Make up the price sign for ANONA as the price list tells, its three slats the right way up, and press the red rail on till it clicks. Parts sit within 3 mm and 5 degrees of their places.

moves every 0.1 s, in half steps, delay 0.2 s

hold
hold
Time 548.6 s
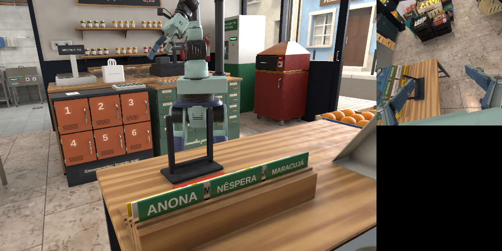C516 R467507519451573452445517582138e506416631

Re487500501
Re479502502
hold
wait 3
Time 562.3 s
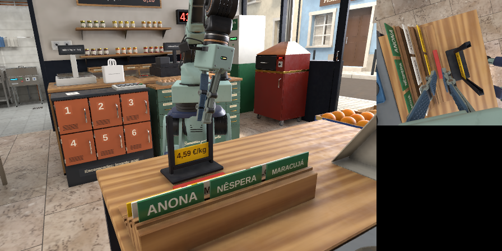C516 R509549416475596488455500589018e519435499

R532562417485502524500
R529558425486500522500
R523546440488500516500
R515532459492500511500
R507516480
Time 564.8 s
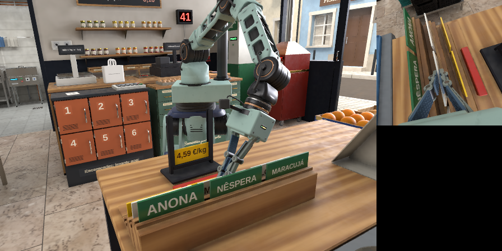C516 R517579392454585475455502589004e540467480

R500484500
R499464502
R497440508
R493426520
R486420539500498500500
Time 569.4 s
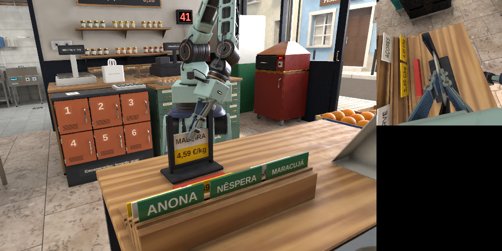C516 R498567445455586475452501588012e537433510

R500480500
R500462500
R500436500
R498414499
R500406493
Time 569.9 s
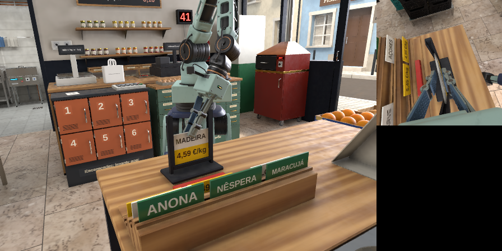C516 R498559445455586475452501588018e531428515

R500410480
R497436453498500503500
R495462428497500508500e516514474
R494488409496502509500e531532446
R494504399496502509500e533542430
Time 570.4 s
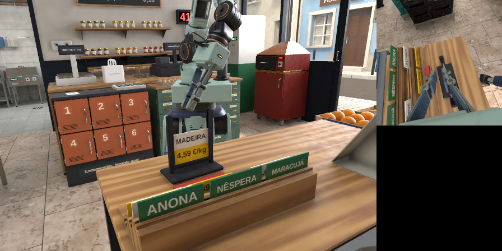C516 R497539435454585474452501588018e524423521

R490516397493500510500
R491522395492500511500
R493528397492500511500
R492530398491500513500
R490532397491500513500
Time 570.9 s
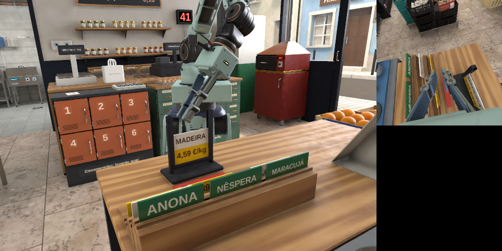C516 R495543407445578471454500589018e532438500

R490532397491500513500
R489534399491500513500
R489534399491500513500
R490532401490500510500
R489528409490500510500
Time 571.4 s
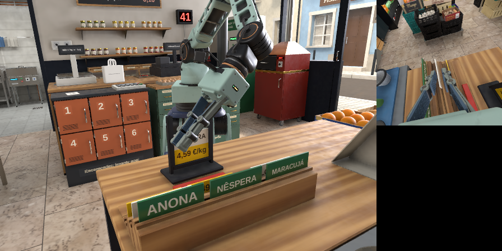C516 R493551380435569467455500589018e536462481

R491522430493498510500
R495516452495498506500
R498508476
hold
R501500498
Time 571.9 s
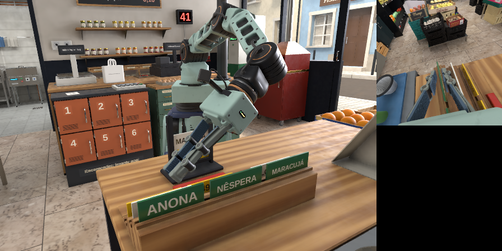C516 R491556364431563465455501589018e532483471

hold
hold
R497516498
R492534494500498503500
R489548495
R491546496
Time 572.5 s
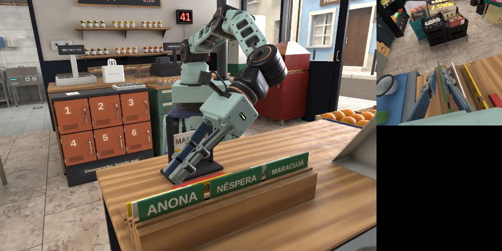C516 R491559363431563464454501589018e532486471

R492544497
R495538497
R497522498
hold
hold
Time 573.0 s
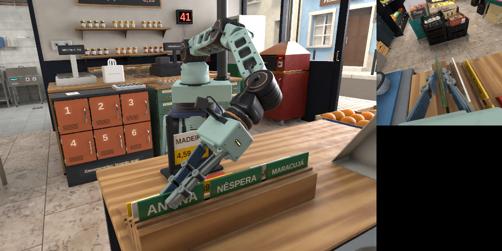C516 R489570362431562463454500589018e531494469

R502500501500500500482
hold
hold
hold
hold
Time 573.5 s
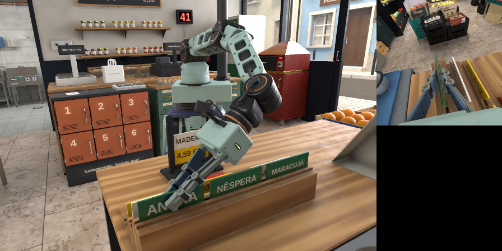C516 R489570362431562463454501589005e531494469

hold
hold
hold
R500482500
R500462500501500498500
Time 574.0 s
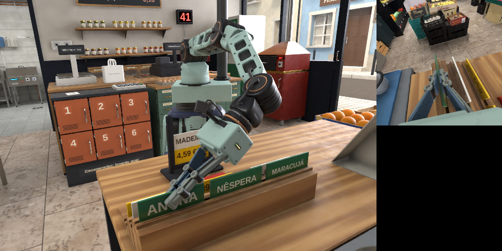C516 R489570362431562463454501589004e531493469

R503442510
R502434524
R507434549
R508444577500500500500e543394553
R509452590
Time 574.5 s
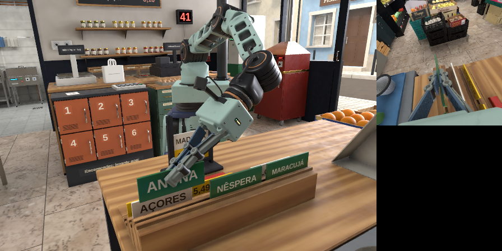C516 R490556367431563463453501588004e534476474

R508456595502500501500
R506456595
R507456593
R508458595
R507462596
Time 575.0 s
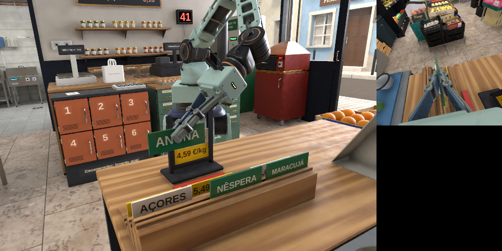C516 R492543393432563462452502588004e543451493

R507466596
R506472598
R506476598503500502500
R506480601e495454573
R506484601e490460572
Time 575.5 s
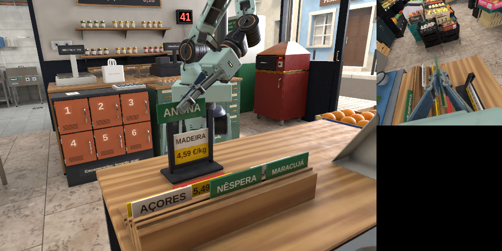C516 R494535420433563462452501588004e543433514

R506490601
R506494595
R505496590
R505498568
R503500544
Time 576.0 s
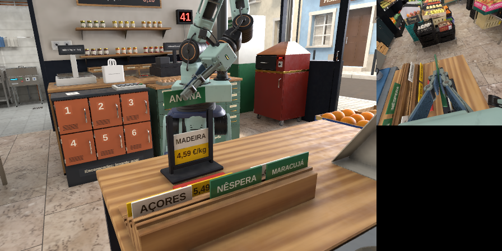C516 R496533447433564463452501588004e537423532

R500500520
hold
R501498498500500500500
R501500498
R502500497
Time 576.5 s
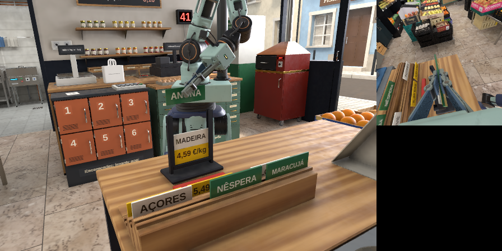C516 R496533453432564463453500588004e534421535

R504502484
R508506469
R512512462
R513516465
R506520477
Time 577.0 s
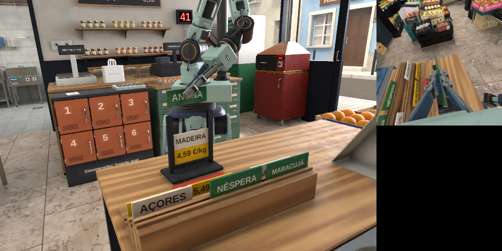C516 R498534447432564463453500588004e538424531

R501524491498498499500
R500526500
R500526503e527516490
R502532501e531520488
R500540500
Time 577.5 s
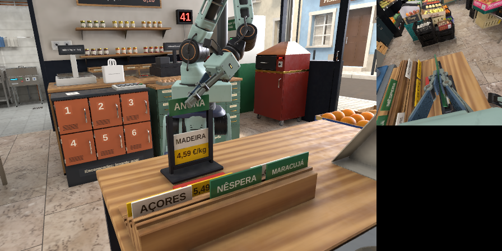C516 R499541445433564462452501588004e545428527

R500548500
R500552500
R500544500
R500530500
R500514500
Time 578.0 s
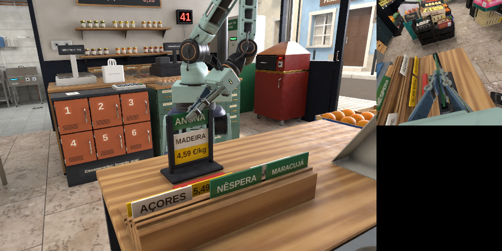C516 R499553445432563462452501588004e555437521

hold
hold
R500502500500500500514
R500500500500500500512
hold
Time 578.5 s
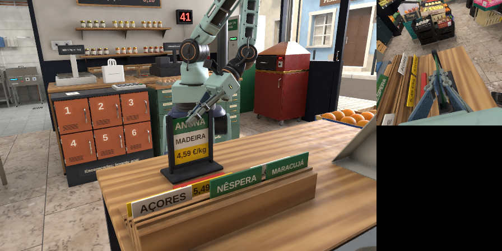C516 R499555445432563462452501588005e556438520

R498494499
R500480500
R500462500
R500440500
R500426497500500500524
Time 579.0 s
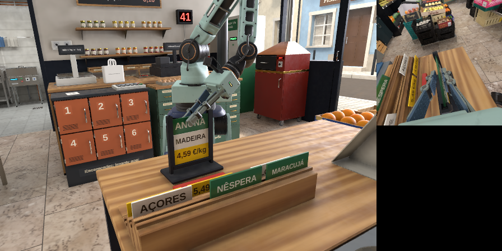C516 R499550444433563462452501588018e553435522

R505440486499500502500
R508466471
R512502462499500504500
R513532458499500504500
R517560453497502505500
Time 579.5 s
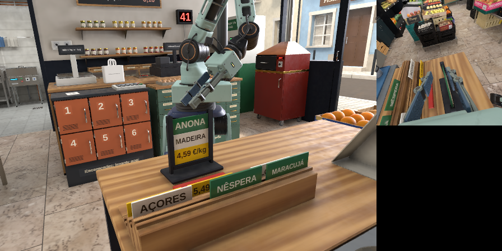C516 R500539439432562462452501588042e546430525

R517582448497502505500e572584438
R518594451498500506500
R515594454497500505500
R513592458497500505500
R514588461498500503500
